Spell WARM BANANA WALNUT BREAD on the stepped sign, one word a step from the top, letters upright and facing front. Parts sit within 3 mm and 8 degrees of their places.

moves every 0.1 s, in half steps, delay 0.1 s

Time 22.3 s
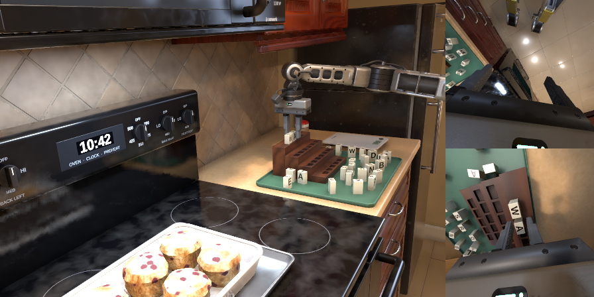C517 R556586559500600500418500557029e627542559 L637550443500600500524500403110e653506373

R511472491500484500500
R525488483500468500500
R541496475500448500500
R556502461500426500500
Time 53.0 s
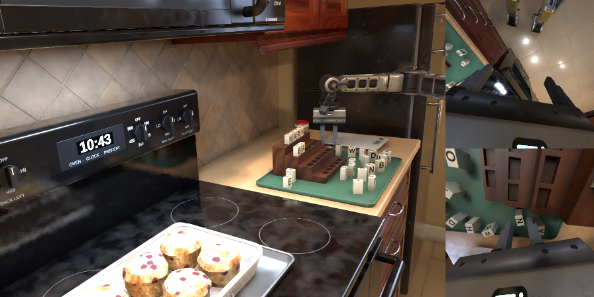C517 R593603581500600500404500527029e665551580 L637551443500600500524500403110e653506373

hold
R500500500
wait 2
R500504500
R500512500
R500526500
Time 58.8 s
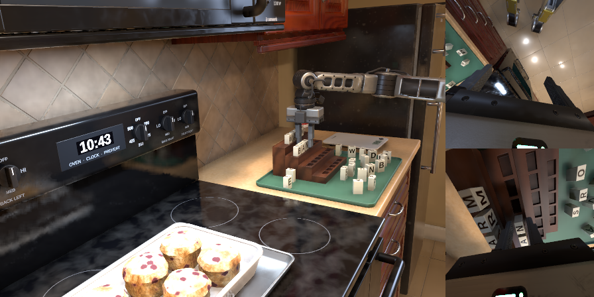C517 R565595553501600500582499443029e635549566 L637551443500600500524500403110e653506373

R500486500
R500468500
R506458503
R515462510500498500500
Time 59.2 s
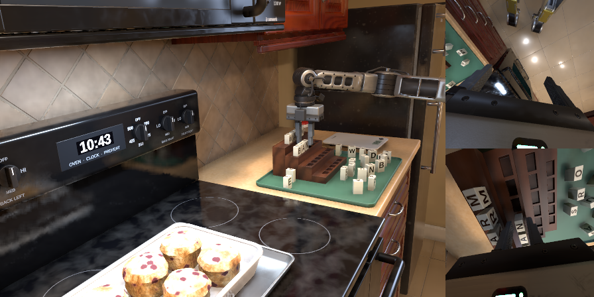C517 R565590553500600500582499443029e635548566 L637551443500600500524500403110e653506373

R530474524500494500500
R547488542500492500500
R567502561500490500500
R581514578500488500500
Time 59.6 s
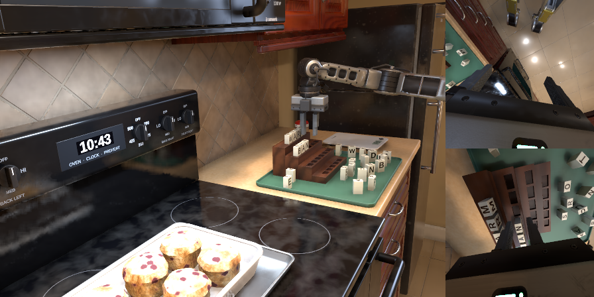C517 R573586560500600500584500446029e644548572 L637551442500600500524500403110e653506373

R580524592500486500500
R568530604500486500500
R542536603500486500500
R506538591500488500500
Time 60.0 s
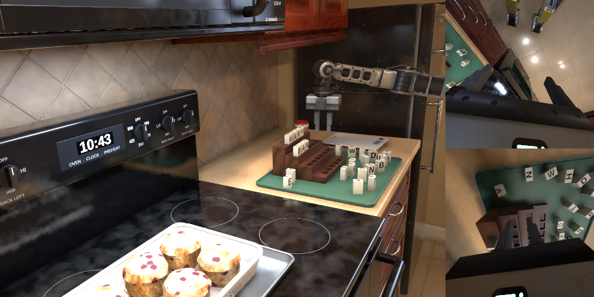C517 R588591580500600500589500455029e660550579 L637550443500600500524500403110e653506373

R483538567500492500500
R474538540502494499500
R481536520
R490530506
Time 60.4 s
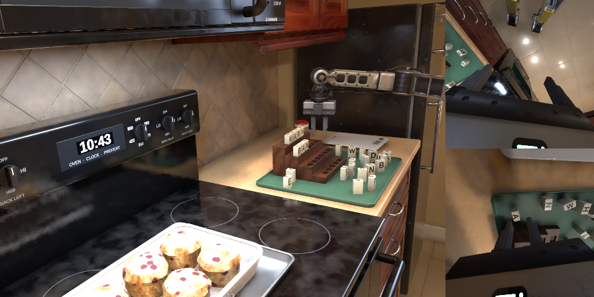C517 R586599592500600500592500461029e655551578 L637551443500600500524500403110e653506373

R498522501
R500514500
R500506500
R499502498
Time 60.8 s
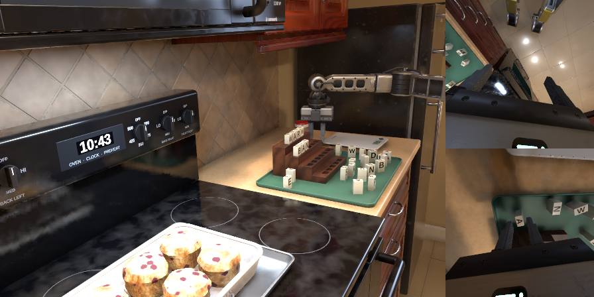C517 R585604593500600500592500461029e655551578 L637550443500600500524500403110e653506373

hold
hold
hold
R500504500
R500512500
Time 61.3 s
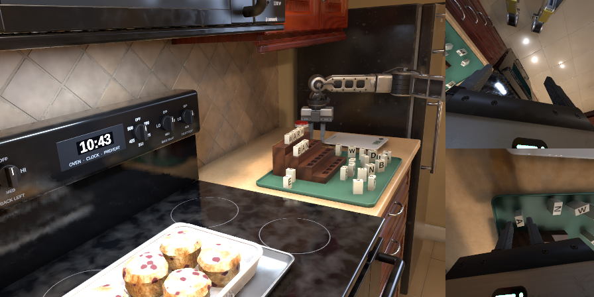C517 R585604593500600500592500461029e655551578 L637550443500600500524500403110e653506373

R500526500
R500534500
R500528500
R498514501498500501471
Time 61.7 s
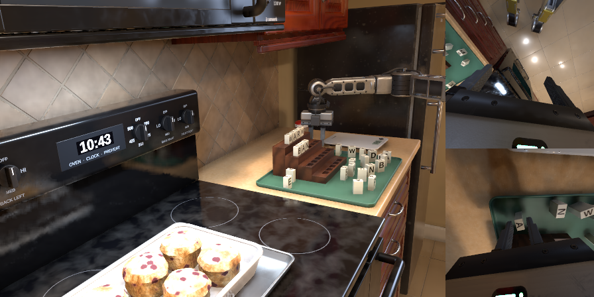C517 R585609593500600500592500461029e655551578 L637551443500600500524500403110e653506373

R500506500
R500502500500500500500
hold
R500498500
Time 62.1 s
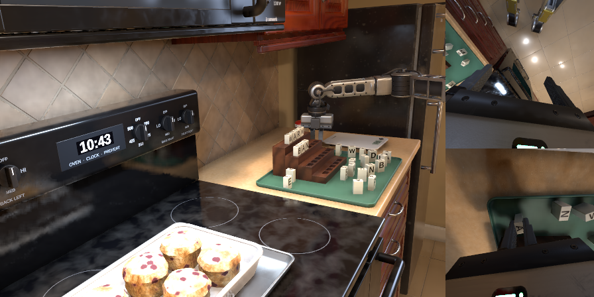C517 R585610593500600500592500461015e655551577 L637550442500600500524500403110e653506373

R500488500
R500472500500498500500
R505458497500490500500
R509452492500476500500
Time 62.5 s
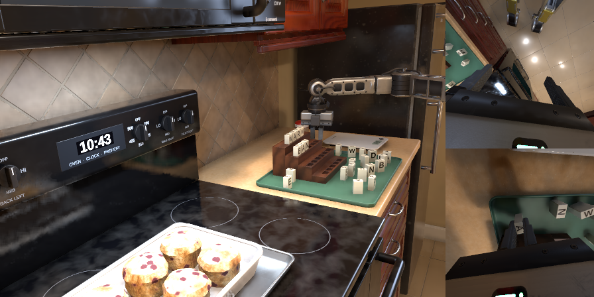C517 R585605592500600500593500463015e656551578 L637551443500600500524500403110e653506373

R518448483500452500500
R524446473500430500500
R520448459500408500500
R514454448500392500500
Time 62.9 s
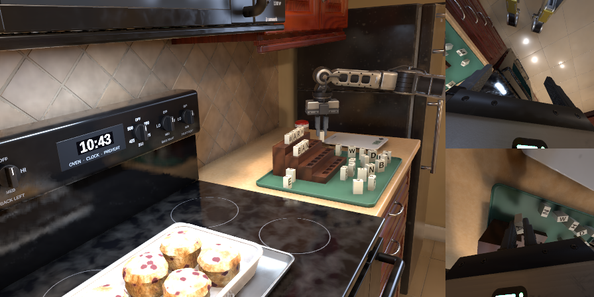C517 R589594587500600500599500511015e660550579 L637550443500600500524500403110e653506373

R498464444499384498500
R484474444499384498500
R472488447500384500500
R465498451500382500500
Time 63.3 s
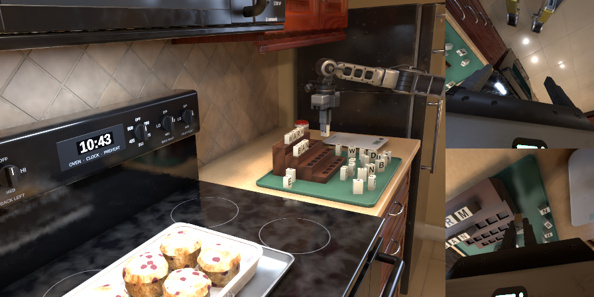C517 R587588575500600500557500582015e657550578 L637551442500600500524500403110e653506373

R461506456500382500500e460496486
R457508458498384501500e459492484 Le499496498
R455506461498384501500e456494479
R454502464500386500500e456496475
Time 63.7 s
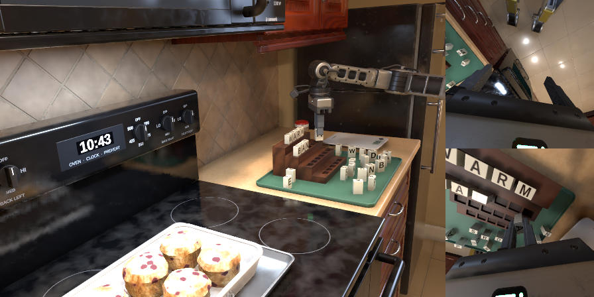C517 R578589566500600500475500597015e648549574 L637551443500600500524500403110e653506373

R459502468500398500500
R465500474500414500500
R476500482501440502500
R485500490499464503500
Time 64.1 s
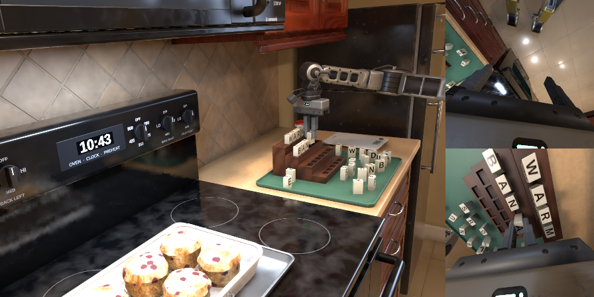C517 R571589560500600500423500563015e640548570 L637550442500600500524500403110e653506373

R494500497498482501500
R497502499
R500504500
R500506500
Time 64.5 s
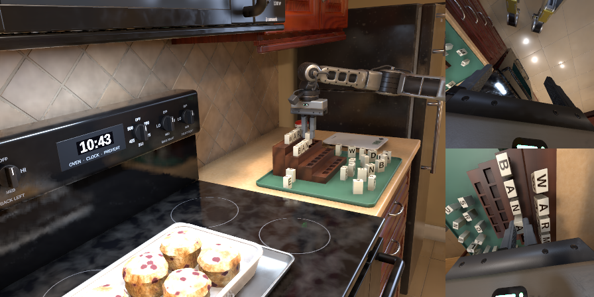C517 R570590560500600500418500557015e640548570 L637551443500600500524500403110e653506373

hold
hold
hold
R503504501
R503510501
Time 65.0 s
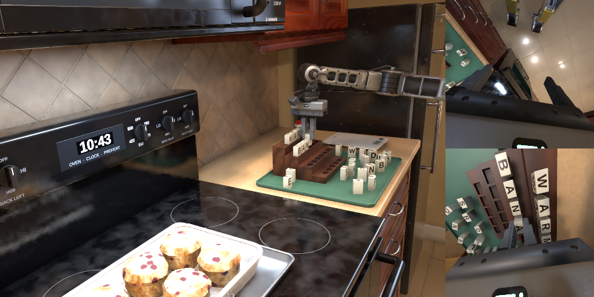C517 R570590560500600500418500557015e640549570 L637551443500600500524500403110e653506373

R502516499502500499500
R500520500
R500516500
R500510500
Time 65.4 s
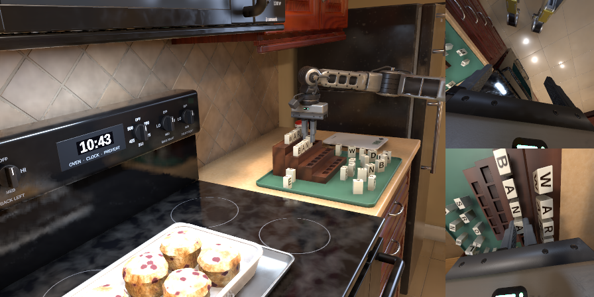C517 R570594560500600501418500557015e640549570 L637551442500600500524500403110e653506373

hold
hold
hold
R500504500500500500514
hold
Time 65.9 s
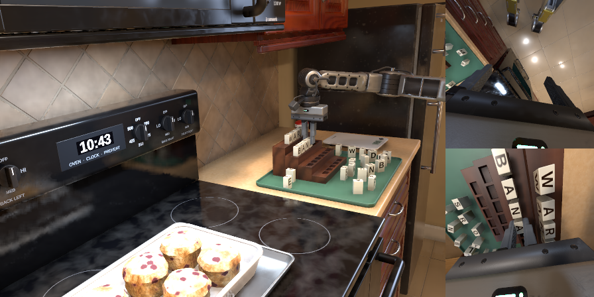C517 R570594560500600500418500557020e640549570 L637551442500600500524500403110e653506373

hold
hold
R500486500
R500466500
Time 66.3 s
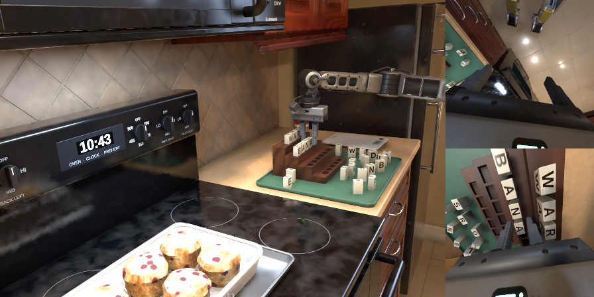C517 R570594560500600500418500557029e640549570 L637551443500600500524500403110e653506373

R504456502
R512460509
R526474522
R543488535500498500500
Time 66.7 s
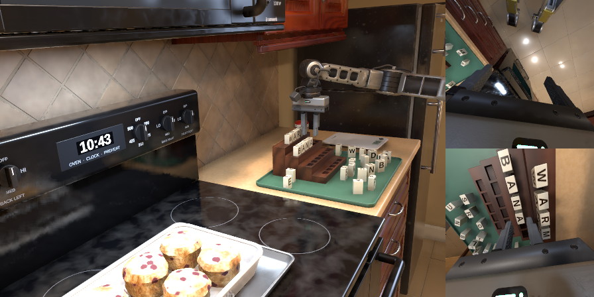C517 R573586562500600500418500557029e642548571 L637551442500600500524500403110e653506373

R560502549
R573514560499498498500
R582524566499496498500
R584530567500496500500
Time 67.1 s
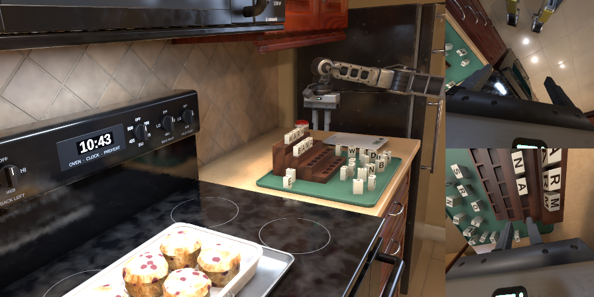C517 R587588574500600500417500555029e657550578 L637551443500600500524500403110e653506373

R580536563500496500500
R567538554e572510514
R551538540500498500500e554512506 Le501502502
R534538527
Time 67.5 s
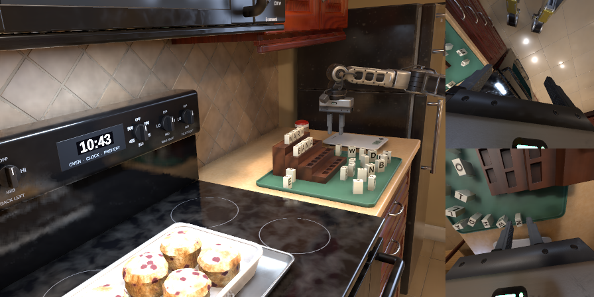C517 R602596585500600500415500553029e673552581 L637551442500600500524500403110e653507373

R518534515
R507530505
R500522500
R500514500
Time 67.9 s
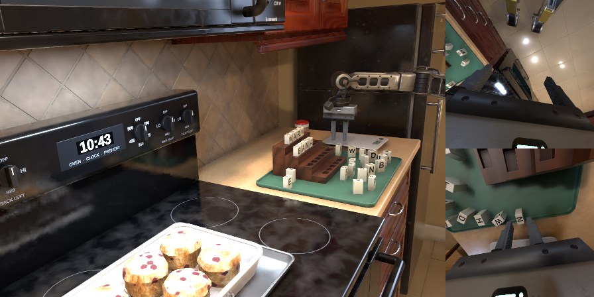C517 R604603587500600500415500553029e676552582 L637551443500600500524500403110e653506373

R500508500
hold
hold
hold
R500504500
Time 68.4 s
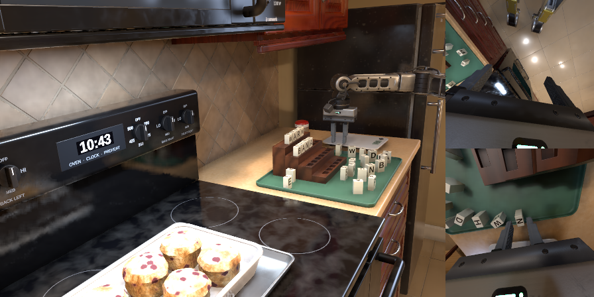C517 R604604587500600500415500553029e676552582 L637551443500600500524500403110e653506373

R497512499
R500526500
R500534500
R500528500
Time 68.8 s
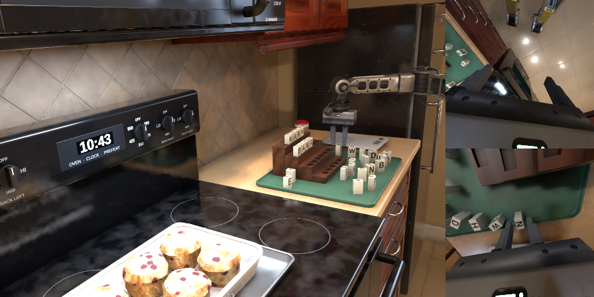C517 R604608587500600500415500553029e676551582 L637551443500600500524500403110e653506373

R500514500500500500471
R500504500
hold
hold
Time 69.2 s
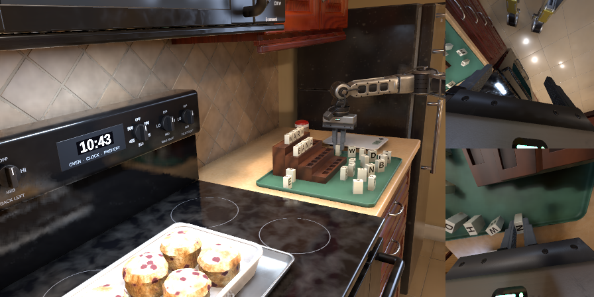C517 R604610587500600500415500553015e676551582 L637550443500600500524500403110e653506373

R500498500
R500480500
R498460497
R492444482
R481436463
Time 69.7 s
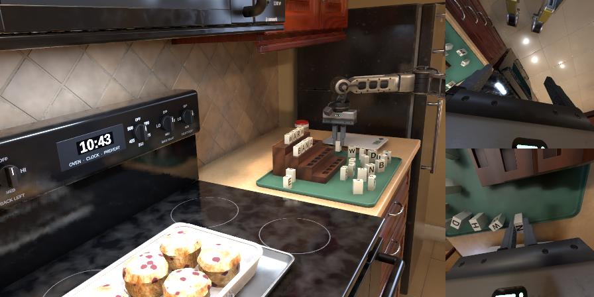C517 R603603586500600500415500553015e675551582 L637550443500600500524500403110e653506373

R453434434499502498500
R424438415499504498500
R397450420500506500500
R387464443e380488460
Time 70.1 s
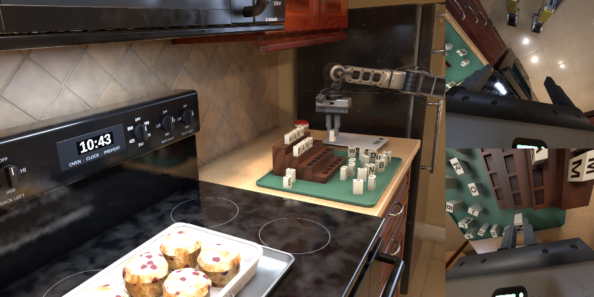C517 R589590571500600500417500556015e658550579 L637551442500600500524500403110e653506373

R409482469500504500500e408486463
R440498488e445490472
R472510500e481494488
R492512502e497500499
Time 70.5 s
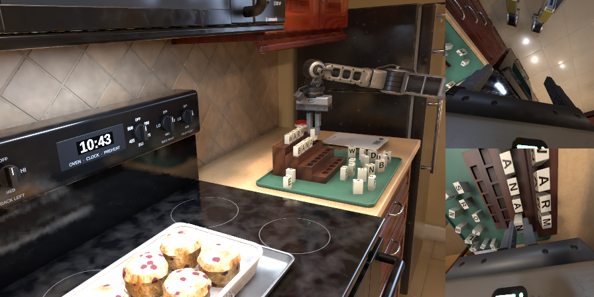C517 R574589566501600500418500557015e644548573 L637551442500600500524500403110e653506373

R499512503
R501510502
hold
hold
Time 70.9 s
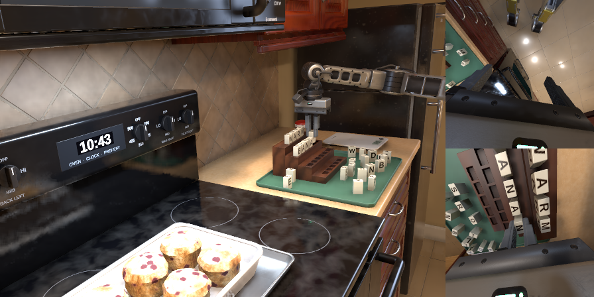C517 R574590567500600500418500557015e645548573 L637550443500600500524500403110e653506373

hold
R500504500
R500510500
R502516499
R502520499
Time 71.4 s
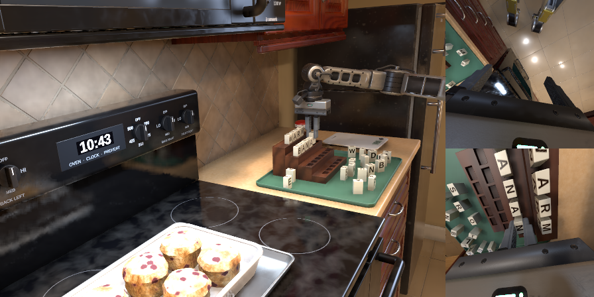C517 R575592566500600500418500557015e645549573 L637551443500600500524500403110e653506373

R500516500
R500510500
hold
hold
hold
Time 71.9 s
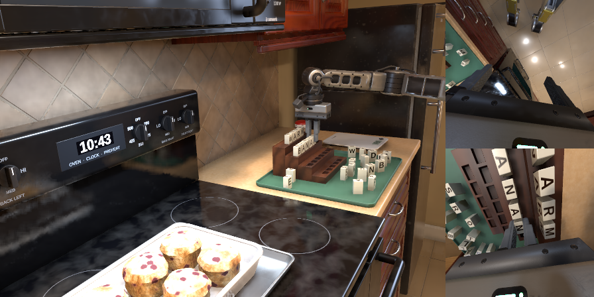C517 R575594566500600500418500557015e645549573 L637551442500600500524500403110e653506373

R500504500500500500511
hold
hold
hold
R500486500
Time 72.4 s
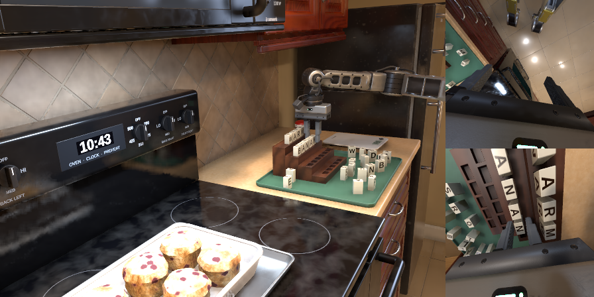C517 R575595566500600500418500557026e645549573 L637551443500600500524500403110e653506373

R500466500
R505456501500504500500
R516460504500512500500
R537476509500526500500
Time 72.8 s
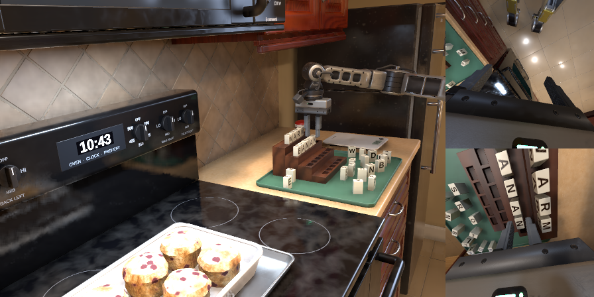C517 R575588567500600500419500559026e646548573 L637551442500600500524500403110e653506373

R562498513500542500500
R590520513500560500500
R612540510500574500500
R621554502500582500500
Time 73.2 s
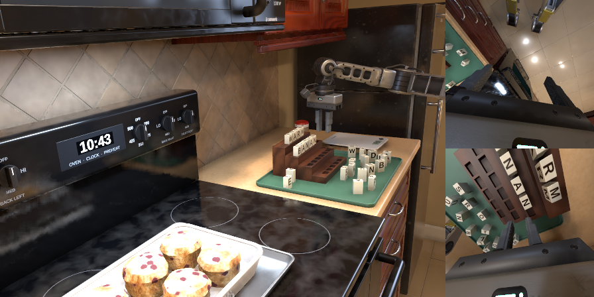C517 R591589569500600501445499583026e664550580 L637551443500600500524500403110e653506373

R624562492499584498500e626516516 Le500500500
R624556483499584498500e624516503
R622542472498584501500e617512491
R612526466500578500500e608506484
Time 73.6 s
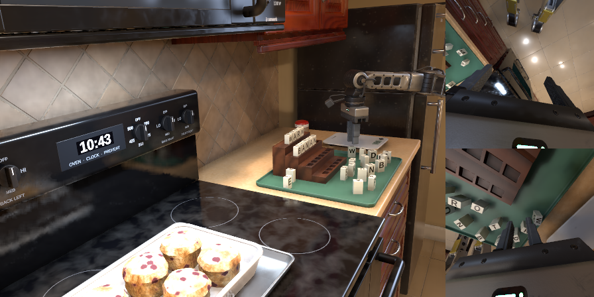C517 R617601567500600501503499600026e690553581 L637550443500600500524500403110e653506373

R594510463499568498500e586508481
R569502468497552499500
R545500479499534498500
R524498489499520498500
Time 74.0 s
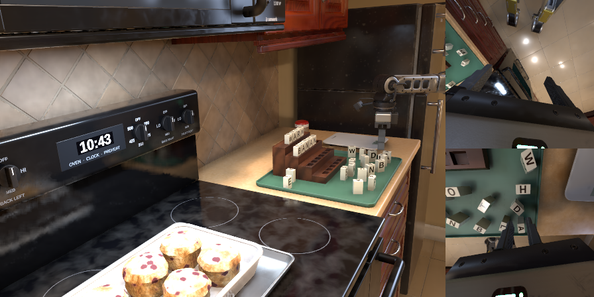C517 R635603560500600500546500589026e705554577 L637550442500600500524500403110e653506373

hold
R500502500
R500506500
hold
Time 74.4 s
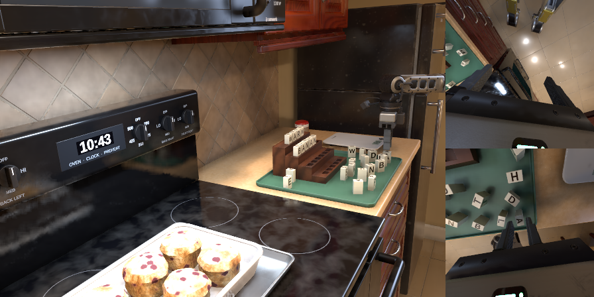C517 R637603559500600500551500586026e706554577 L637551443500600500524500403110e653506373

R500502500
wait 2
R500506500
R500512500500502500500
R500524500
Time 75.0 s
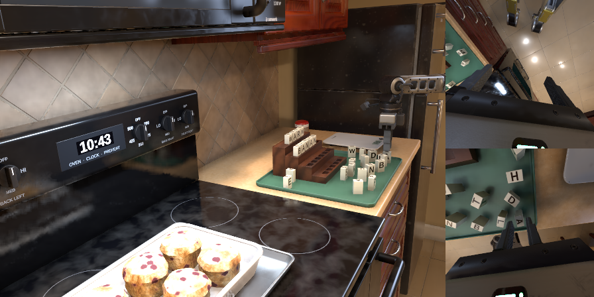C517 R637604559500600500551500586026e706554577 L637551443500600500524500403110e653506373

R500534500
R500528500
R500514500501500502474
hold
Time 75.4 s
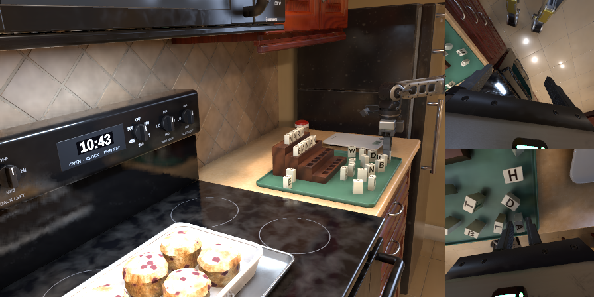C517 R637610559500600500552500586026e707553577 L637550443500600500524500403110e653506373

R500502500
hold
R500498500
R500476500e497506499
R498452501e498504501
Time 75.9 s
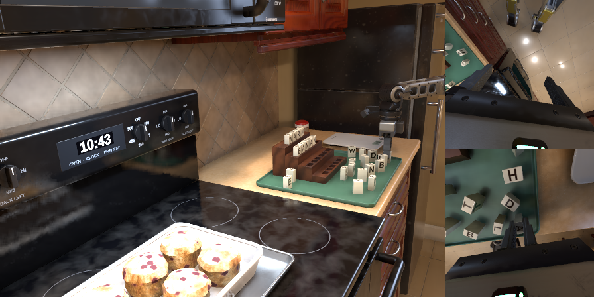C517 R637610559500600500552500585015e707554577 L637551443500600500524500403110e653506373

R490438506500494500500e487502505
R478436515499482498500
R457444529499464498500e454478517
R434458542500448500500e437476519
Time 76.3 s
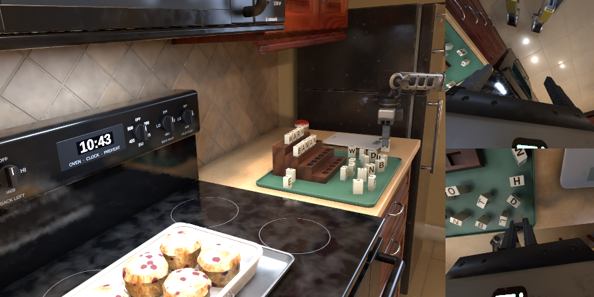C517 R634597561500600500544500590015e701552579 L637550443500600500524500403110e653506373

R412470552500432500500
R397478558501422502500
R388484557501416502500
R384490550501414502500
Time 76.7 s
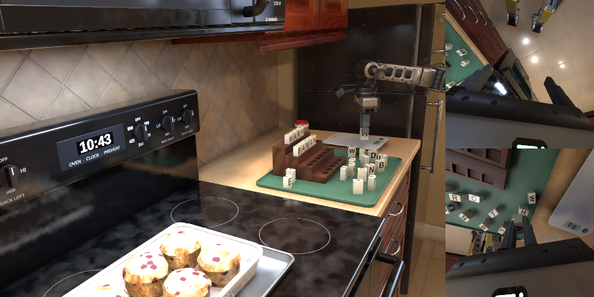C517 R615590572500600499494501600015e681549582 L637551443500600500524500403110e653506373

R380496536501414502500
R381498522503418501500
R395500498503426501500
R415500477501438502500
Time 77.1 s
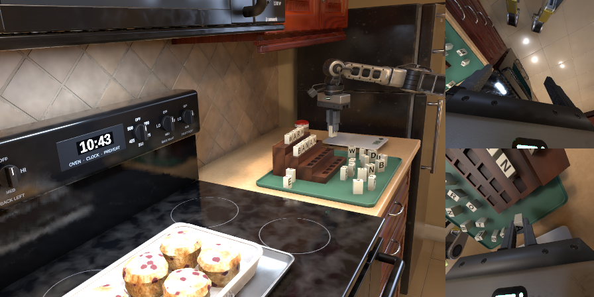C517 R590589578501600499438501578015e657549578 L637551443500600500524500403110e653506373

R445500472502456503500
R469500478501474502500
R489502488501488502500
hold
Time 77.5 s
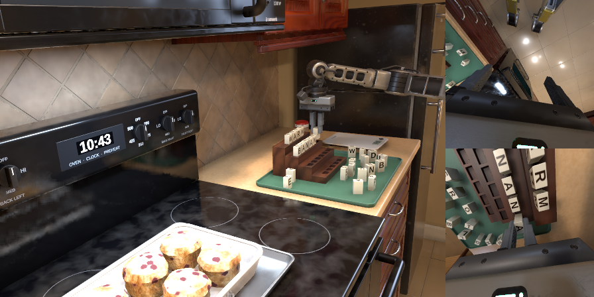C517 R579589573500600500418500558015e649550575 L637550442500600500524500403110e653506373

R500506500500500500500
R500506500
R500504500
hold
